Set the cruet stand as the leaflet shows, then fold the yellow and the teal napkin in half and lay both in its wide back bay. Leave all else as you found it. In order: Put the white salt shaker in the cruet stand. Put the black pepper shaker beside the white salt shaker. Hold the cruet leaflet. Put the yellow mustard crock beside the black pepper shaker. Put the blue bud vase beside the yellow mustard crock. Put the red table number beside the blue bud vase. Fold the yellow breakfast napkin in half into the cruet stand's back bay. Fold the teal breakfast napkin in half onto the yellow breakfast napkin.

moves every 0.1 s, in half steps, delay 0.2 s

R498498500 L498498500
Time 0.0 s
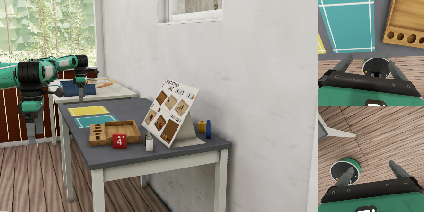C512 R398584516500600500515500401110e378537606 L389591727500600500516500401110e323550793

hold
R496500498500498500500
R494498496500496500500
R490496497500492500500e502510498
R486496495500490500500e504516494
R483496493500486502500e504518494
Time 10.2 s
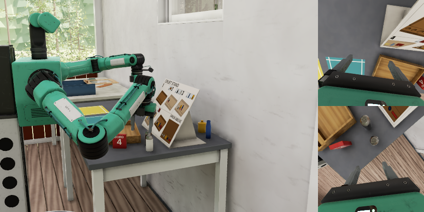C512 R481605608492599509598509481069e445589529 L468591744500600500528500404110e395550801

R522518550471490494500e561444561
R515520533480492496500e539462543
R505520516490496497500e518480521
R500514506e504494504
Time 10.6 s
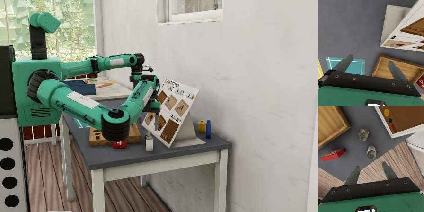C512 R487609621496599484599502488069e462579545 L468591745500600500528500404110e395550801

hold
hold
R498502500
R498510498e500498500
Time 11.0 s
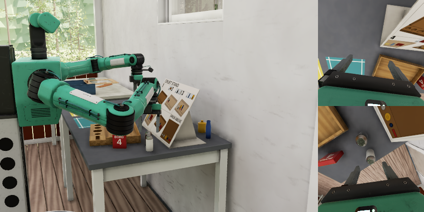C512 R489612624498598479599500490069e464576548 L468591744500600500528500404110e395550801

R500522498e500492496
R500536498e497492490
R500544498e497490490
R500542498e500486494
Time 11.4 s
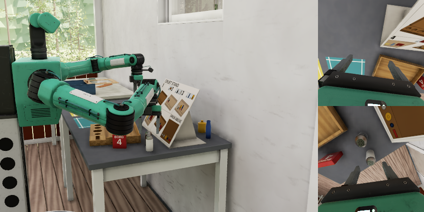C512 R489614624498598479599500490069e464575547 L468591744500600500528500404110e395550801

R500536498e502484496
R498528498e502486498
R498516500e502490500
R498508500e502496504
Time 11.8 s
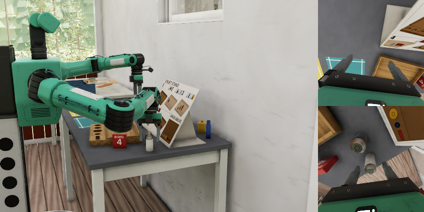C512 R489624623498598479599500490069e464572546 L468591744500600500528500404110e395550801

Re500502500
hold
hold
R498498500500500500460
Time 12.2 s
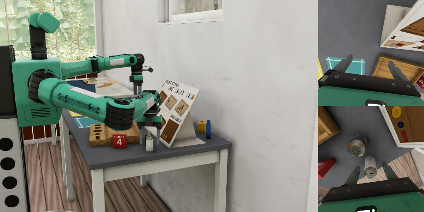C512 R489626623498598479599500490069e464571546 L468591744500600500528500404110e395550801

R498500500500500500460
R498500500500500500460
R498498500500500500460
R498498498500500500467
hold
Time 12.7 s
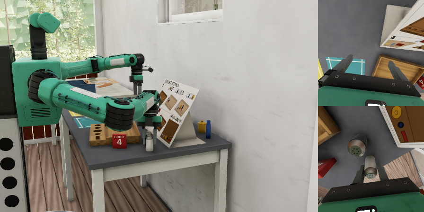C512 R489626623498598479599500490033e464572546 L468591744500600500528500404110e395550801

hold
hold
R498482500
R498462502
R492438507e511458507
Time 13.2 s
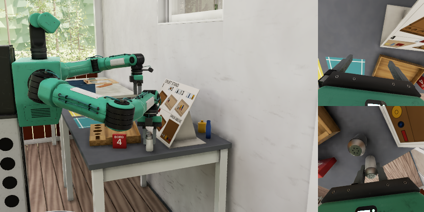C512 R489626623498598479599500490033e464571546 L468591744500600500528500404110e395550801

R485424515500498500500e515436509
R470418530500494500500e520424523
R455424546500494500500e525418536
R445442560500494500500e526434548 Le498498500
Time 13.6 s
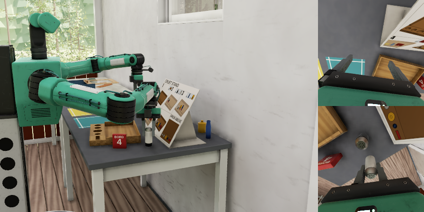C512 R488614625498598480600500490033e466563547 L468591744500600500528500404110e395550801

R435458569500494500500e527444564
R433476571500494500500e528462570 Le500504498
R432486576500492500500e526474578
R430496576500492502500
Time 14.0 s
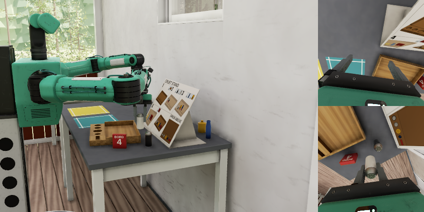C512 R476602638499598479600500495033e471548557 L468592745500600500528500404110e395549801

R428496578500494502500
R430498576502494500500
R430500576502492500500
R430500576500494500500
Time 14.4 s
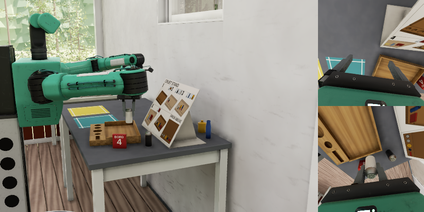C512 R461600654500598479600500501033e477545575 L468591745500600500528500404110e395550801

R430500576500494500500e504494602
R430500576502492500500e498494600
R430498576502492500500e492496601
R430500576500494500500
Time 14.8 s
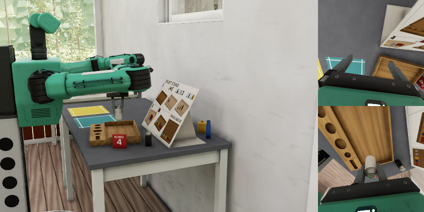C512 R446600671502598479600500506033e479544597 L468591745500600500528500404110e395550801

R429500574500494500500
R429504574502494502500
R429512574502492502500
R435522569500492500500
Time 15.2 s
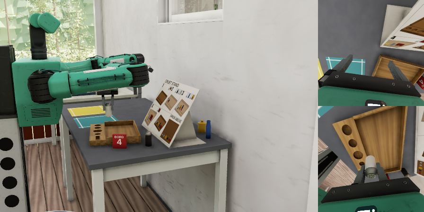C512 R431600688503598479599500511033e475544620 L468591745500600500528500404110e395550801

R441530563500494500500
R457536545502496500500
R474540526
R489532509
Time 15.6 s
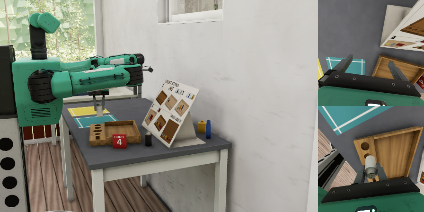C512 R416605704503598478599500516033e468547641 L468591745500600500528499404110e395550801

R496522500e496506506
hold
hold
hold
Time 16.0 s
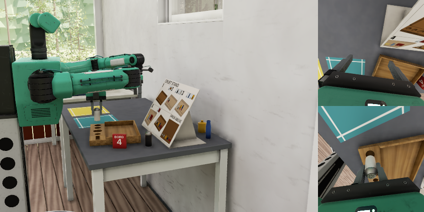C512 R413612708503598479599500517033e465550646 L468591745500600500528499404110e395550801

R500498498
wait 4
R500500496
hold
hold
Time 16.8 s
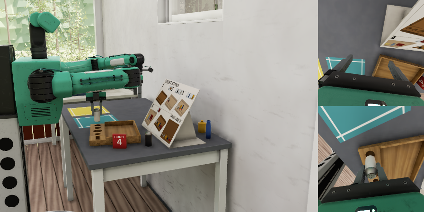C512 R413612708503598479598500517033e466550645 L468591745500600500528499404110e395550801

hold
R498510500
R498522502
R500526502
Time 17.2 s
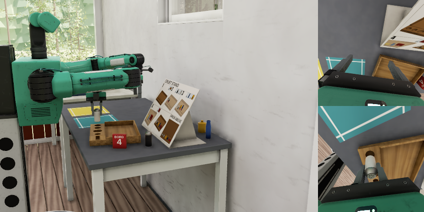C512 R413613708503598479599500517033e466550645 L468591745500600500528499404110e395550801

R500526500
R498524498
R498522498
R500522498
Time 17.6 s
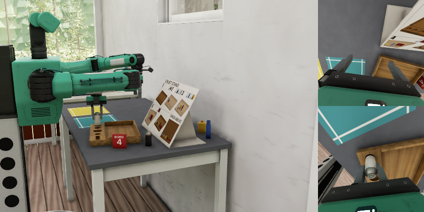C512 R413619709503598479598500517033e465554646 L468591745500600500528499404110e395550801

R500518498
R500510498
hold
hold
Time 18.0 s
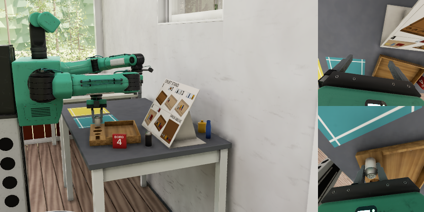C512 R413623709503598479599500517033e465556646 L468591745500600500528499404110e395550801

hold
R500504498500498500514
hold
R498500496
hold
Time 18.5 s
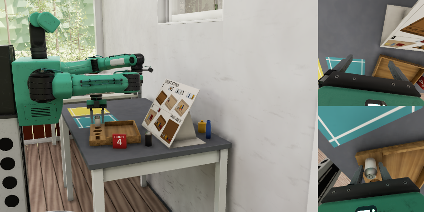C512 R413624709504598479598500518047e465556646 L468591745500600500528499404110e395550801

hold
hold
R500482498500500500522
R502464496
R509442489
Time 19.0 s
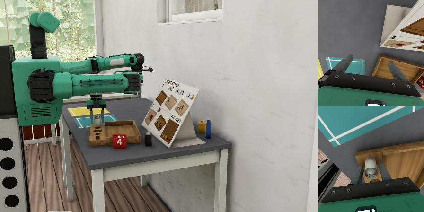C512 R413624709504598479598500518047e465557646 L468591745500600500528499404110e395550801

R522430476
R541432459500502500500
R558446445
R567464435e532474417
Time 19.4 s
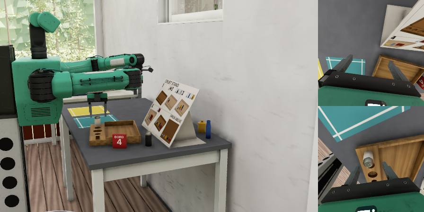C512 R416612706504598479598500518069e467551643 L468591745500600500528499404110e395550801

R573480430e531478407
R575490428e527492406
R573496430
R575502428
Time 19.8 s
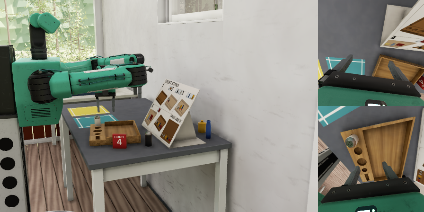C512 R430604693503598480599500517069e474545624 L468591745500600500528499404110e395550801

R577504428
R575504430500502500500
R575502430
R575502430
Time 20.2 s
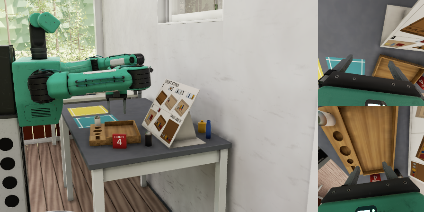C512 R447604678503598480598500517069e478545603 L468591745500600500528499404110e395550801

R575502430e492494416
R575504430
R573504430
R573510430
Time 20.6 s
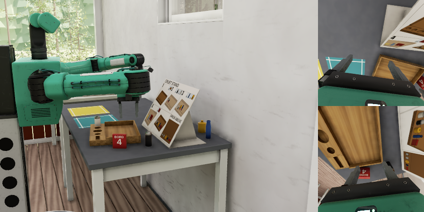C512 R464605662503598480599501516069e478546582 L468591745500600500528499404110e395550801

R571514434500502498500
R558518445
R543520459
R522520476
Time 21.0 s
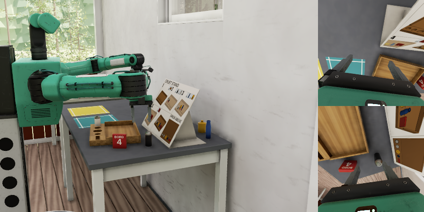C512 R481607647503598480599500516069e474548566 L468591744500600500528500404110e395550801

R509518491
R502510498
hold
hold
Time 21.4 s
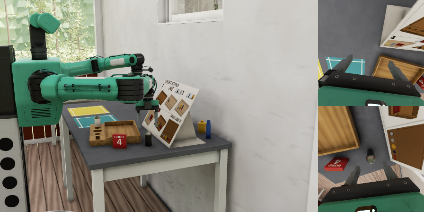C512 R487611641503598480599500516069e473550561 L468591744500600500528500404110e395550801

hold
hold
R498498502
hold
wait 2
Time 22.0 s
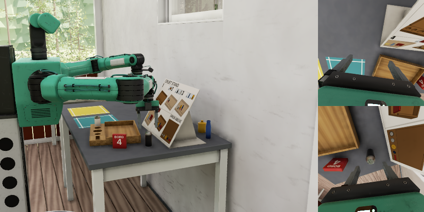C512 R487612641504598480599500516069e473550561 L468591744500600500528500404110e395550801

R498510500e502498504
R498524500
R498538500
R500548500
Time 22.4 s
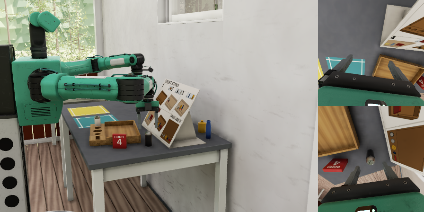C512 R487613642504598480599500516069e473550561 L468591744500600500528500404110e395550801

R500542500
R498536498500500500500
R498528498
R498518500
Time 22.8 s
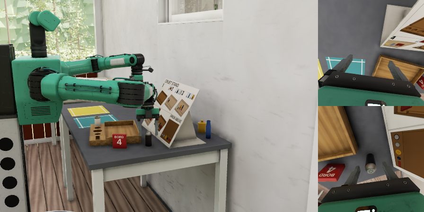C512 R487623642503598479599500515069e473554562 L468591745500600500528500404110e395549801

R498508500
hold
hold
R498498498500500500460
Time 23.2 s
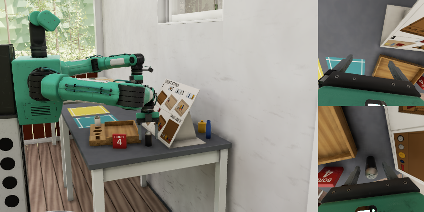C512 R487626642503598479599500515069e473557563 L468591745500600500528500404110e395549801

R500498500500500500460
R500498500500500500460
R498500500500500500460
R498500498500500500490
R498500498500500500490
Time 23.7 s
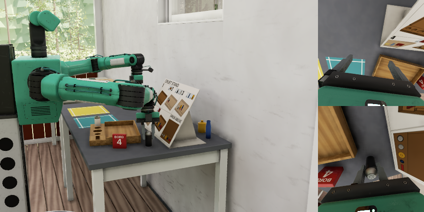C512 R487626642503598479599500515033e473557563 L468591745500600500528500404110e395549801

R498500498500500500490
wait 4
R498482500
R494464502
R481444514
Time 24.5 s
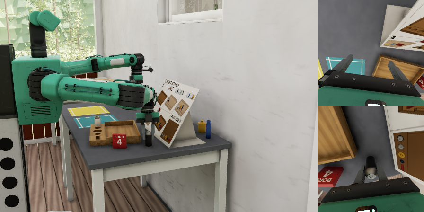C512 R487626642503598479599500515032e473557562 L468591745500600500528500404110e395549801

R464432525
R443438541
R428454554e516476551 Le502500498
R420468560
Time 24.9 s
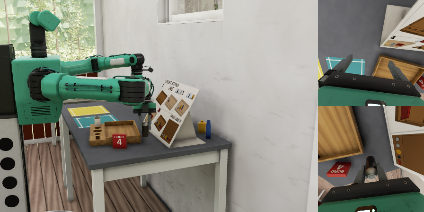C512 R482614646504598480599500515032e474552564 L468591744500600500528500404110e395549801

R418478560
R416488561500498500500
R415492563
R415494563
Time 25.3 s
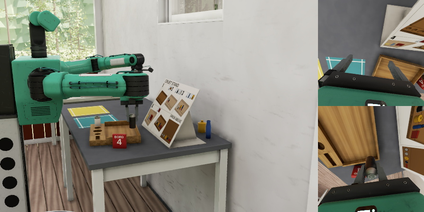C512 R465607659504598479599500516032e477549577 L468591745500600500528500404110e395549801

R415494563e503496590
R417496563
R415496563
R415496563
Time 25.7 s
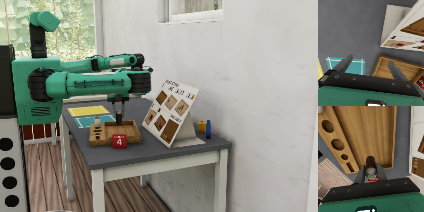C512 R446606673504598479599499516032e479549597 L468591745500600500528500404110e395549801

R416500561502498502500
R418504559
R424508556
R437516545500500500500
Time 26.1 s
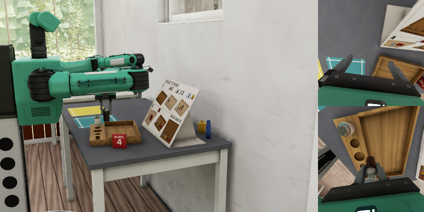C512 R428606687503598479599500517032e476549619 L468591745500600500528499404110e395549801

R456522531
R475522516
R490518503
R498510498
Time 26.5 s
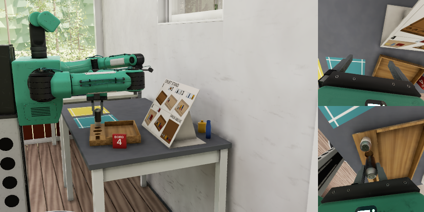C512 R415610697503598479599500517032e471552635 L468591745500600500528499404110e395549801

hold
hold
hold
hold
hold
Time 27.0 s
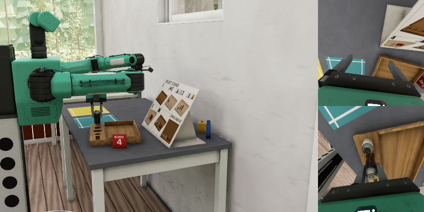C512 R415612697503598479599500517032e470554636 L468591745500600500528499404110e395549801

hold
R500498496
hold
R498500496
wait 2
R498510498
R498524498
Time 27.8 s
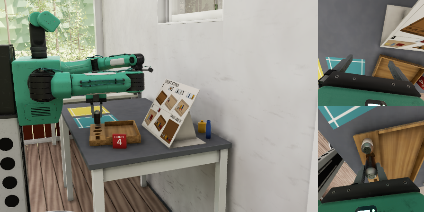C512 R415612697503598479599500517032e470554636 L468591745500600500528499404110e395549801

R498528498
R498526498
R500524498
R500522498
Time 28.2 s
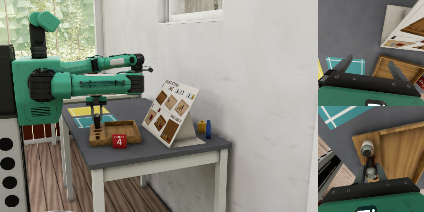C512 R415617697503598479599500517032e470556636 L468591745500600500528499404110e395549801

R498520498
R498518498
R498512498
hold
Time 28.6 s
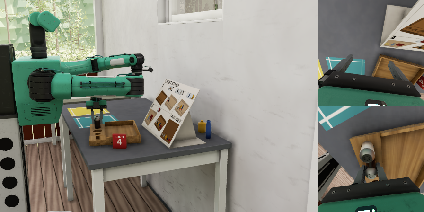C512 R415622697503598479599500517032e470559636 L468591745500600500528499404110e395549801

hold
R500504496500500500514
hold
hold
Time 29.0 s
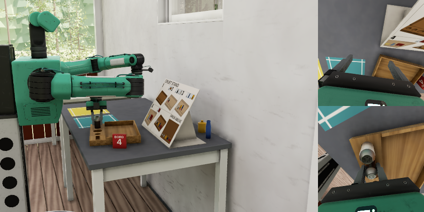C512 R415623697503598479599500517036e470560636 L468591745500600500528499404110e395549801

R498498498
hold
hold
R500482498e502484498 L506502500499508492460
R500466498 L512506501499514484460
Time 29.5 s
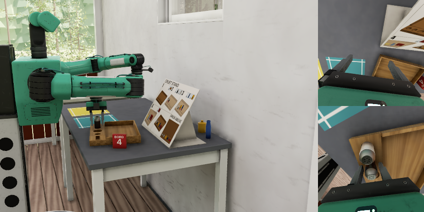C512 R415624697503598479599500517046e470560636 L468591745500600500528499404110e395549801

R500452498502502500500 L514506501496518478460
R504442498504506500500 L516508501496520476475
R512436497508516499500 L516506501494522476500
R520438496510526501500 L516506501492522477500
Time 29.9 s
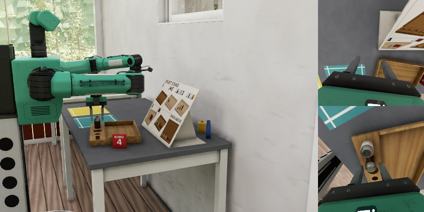C512 R415615697503598480599500516046e470556636 L471593745513599497517495402060e392550803

R532442494512530501500 L516506499492522479500
R544448493514530499500 L518506499492520479500
R553462490514530499500 L516506499490520479500
R561474489514530499500 L514506499488522479500
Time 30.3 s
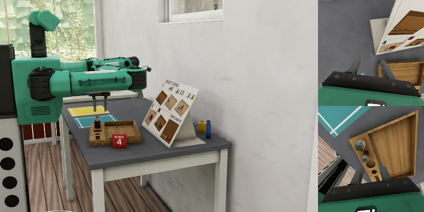C512 R421602696500599488600500496046e473550628 L475594746528595488499488401060e386554806

R567486489514532497500 L514506499486522479500
R569494487514532497500 L516504497484520479500
R569498483514530495500e509498435 L514506497484520481500
R569500481514530495500 L512506497484522481500e476520506
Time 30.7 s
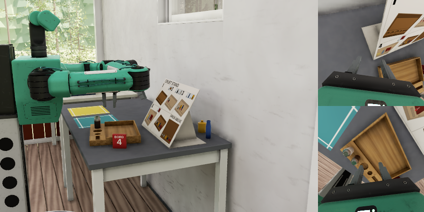C512 R435597694500600499596500473046e477548614 L479596746540588474481480404060e379558809

R568498477513532493500 L512504497483522483500e482518503
R566498473511532493500 L512504497483522483500e488518501
R564500471511530493500 L512506497483520485500
R566498467511530491500 L512504497481520485500
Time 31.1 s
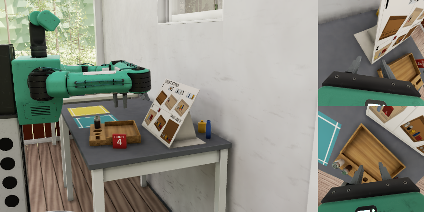C512 R451597690505600508587500451046e479547600 L482597745545578456462472412060e374563810

R561498463511530489500 L510502497479522486500
R561498459511532489500 L510504497479522488500
R559500457509532489500 L510504497479520490500
R559500455509530489500 L510504497479520490500
